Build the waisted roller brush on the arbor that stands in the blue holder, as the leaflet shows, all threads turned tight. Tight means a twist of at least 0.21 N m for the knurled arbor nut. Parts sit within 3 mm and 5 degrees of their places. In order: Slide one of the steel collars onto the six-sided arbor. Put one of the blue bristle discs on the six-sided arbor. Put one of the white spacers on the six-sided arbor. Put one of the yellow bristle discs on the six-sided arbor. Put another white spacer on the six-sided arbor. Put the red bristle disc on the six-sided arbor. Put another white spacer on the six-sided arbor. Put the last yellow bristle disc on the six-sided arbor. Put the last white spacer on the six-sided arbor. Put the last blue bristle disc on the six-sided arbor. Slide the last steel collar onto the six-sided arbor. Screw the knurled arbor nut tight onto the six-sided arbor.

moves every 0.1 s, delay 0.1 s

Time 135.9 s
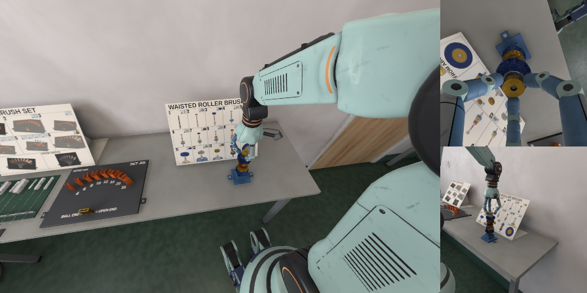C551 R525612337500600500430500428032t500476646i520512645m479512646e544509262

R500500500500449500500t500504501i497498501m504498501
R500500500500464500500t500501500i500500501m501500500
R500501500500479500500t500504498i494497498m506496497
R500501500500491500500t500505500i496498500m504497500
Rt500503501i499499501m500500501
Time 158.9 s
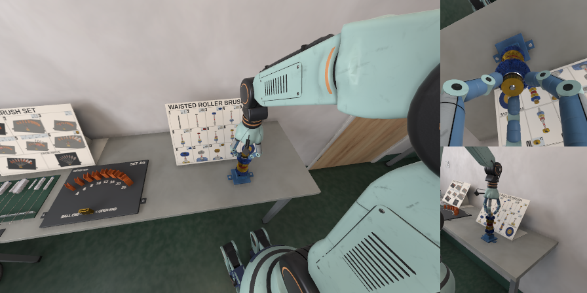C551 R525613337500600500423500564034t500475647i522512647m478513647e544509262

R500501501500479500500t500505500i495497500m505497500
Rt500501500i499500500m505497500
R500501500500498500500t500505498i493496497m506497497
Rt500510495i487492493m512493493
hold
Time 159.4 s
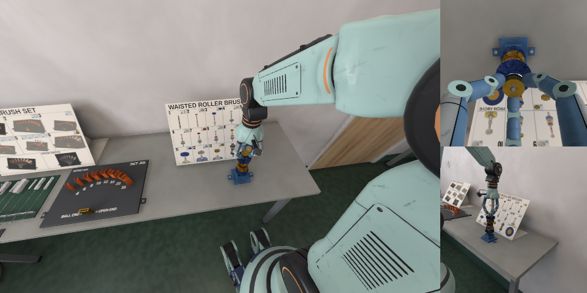C551 R525613337500600500408500540026t500479647i518511647m482510647e544509263

R500500500500501500500t500512495i485491492m514492493
R500500500500509500500t500518491i478486486m522488487
R500500500500518500500t500521489i474484483m526486484
R500500500500521500500t500521489
R500500500500521500500i473486483m524485484
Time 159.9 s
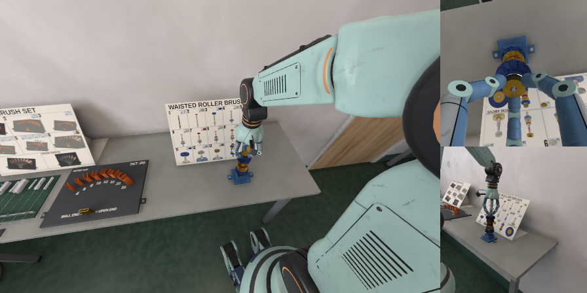C551 R525613337500600500417500556023t500480646i518509646m484511646e544509263

R500499500500522500500m522484484
R500499500500522500500i471488482m521483484
R500500500501522500500t500524487i467487479m524480481
R500499500501522499500t500526485i464486475m526478478
R500499500500522500500t500529483i461485472m529477475
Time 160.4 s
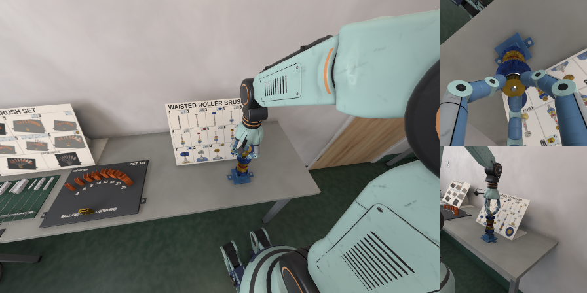C551 R525613337500600500446500584023t500480646i519507646m486511645e544509263

R499500501500522500500
R500499501500522500500m529476475
R500499501500521500500m528476475
R499499501500516500500
R499499501500510500500i461487472m528475475
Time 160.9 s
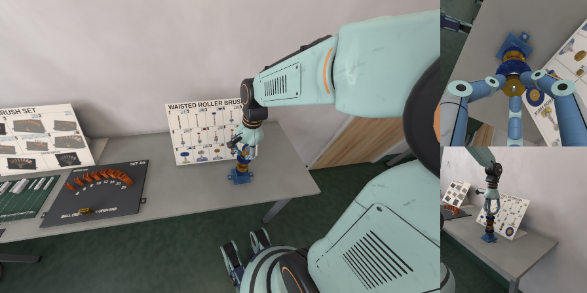C551 R525613337500600500483500598022t500480646i519506646m486511645e544509263

R499499501501508500500
R499499501501508500500
R499499501500508500500i461488472m527474475
R499499501500508500500
R499499501500507500500
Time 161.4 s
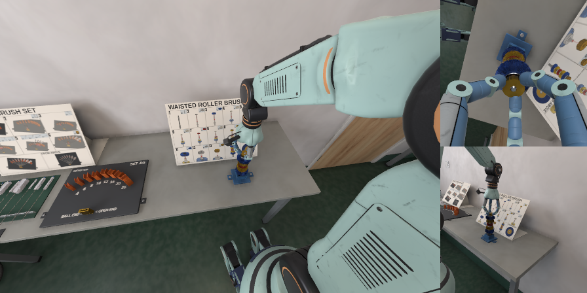C551 R525613337500600500498500600022t500480646i519506646m486511645e544509263

R499499501500507500500
R499499501501508500500t501529483i460489472m526473475
R499499501501508500500
R499499501500508500500
R500500500500500500500
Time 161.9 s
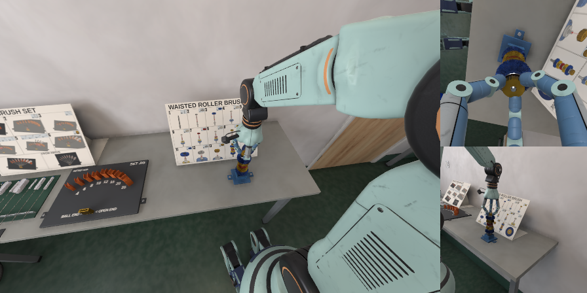C551 R525613337500600500511500599022t500480646i518507646m486511645e544509263

Rt501529482i460490472m526472474
hold
hold
hold
Rt501526485i464486474m528476476
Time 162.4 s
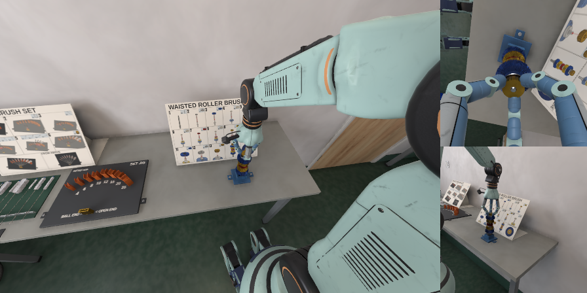C551 R525613336500600500509500600022t500481646i517508646m484510645e544509263

Rt500512494i483494491m513489492
Rt500499500i500500501m500500501
Rt500498500i502502500m498501500
Rt500496500i503503500m496501500
Rt500494500i505506500m493502500
Rt500493500i505505500m492502500
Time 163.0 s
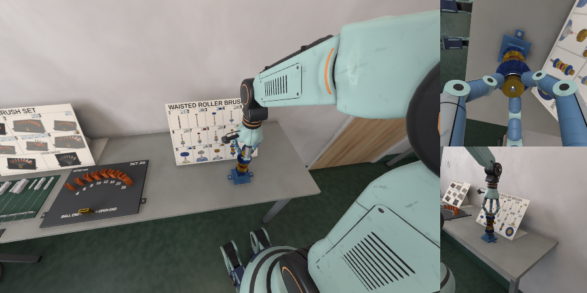C551 R525613337500600500509500600028t500477646i520509646m482512646e544509263

Rt500497500i503504500m495502500
Rt500498500i502502500m497501500
R500494500t500495500i505504500m495503500
R500485500i505503500
R500475499502500501500
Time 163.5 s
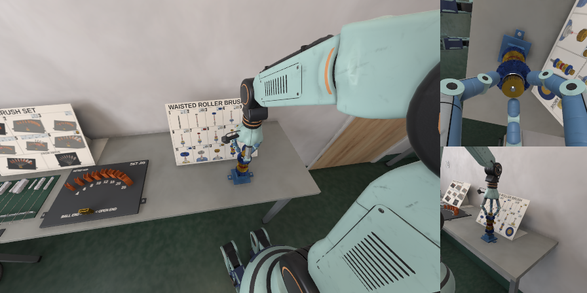C551 R525612337500600500509500600043t500470646i525514646m475515646e544509262

R500469498505500501500m498501500
R501470495510500502500
R503474492513500504500
R504478489515500505500
R504481487516500505500
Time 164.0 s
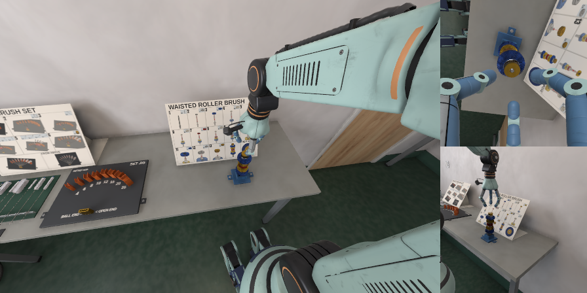C551 R526598335496599514510487599051t500466646i529517646m471517646e548507247

R504483484515500504500
R505483481515500504500
R505485483511500503500
R504487485506500502500
R502492491
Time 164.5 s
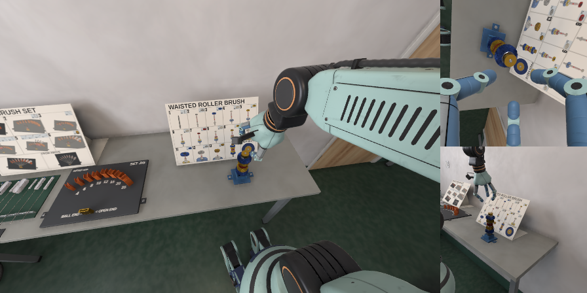C551 R528588327489591540512461591051t500466646i529517646m471517646e555511220

R501498497501500500500
hold
hold
hold
hold
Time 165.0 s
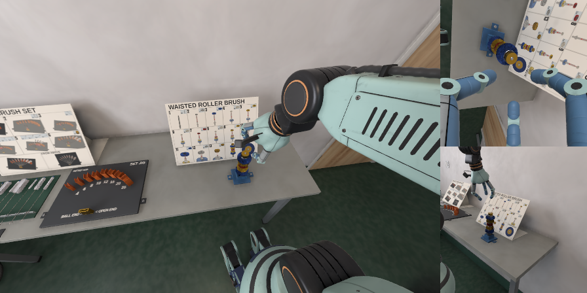C551 R529586325489590543512459590051t500466646i529517646m471517646e556512215

hold
hold
hold
hold
hold
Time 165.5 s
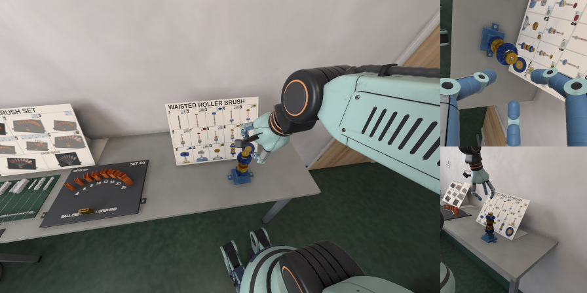C551 R529586325489590543512459590051t500466646i529517646m471517646e556512215

done
